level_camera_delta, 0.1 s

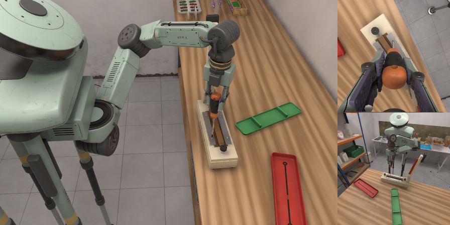R 148 644 745, 0 100 0, -89 0 46, 31. Base. Camera 889, -1 68 73, 100 1 0

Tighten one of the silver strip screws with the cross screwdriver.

R499500499500442500491 B500500500
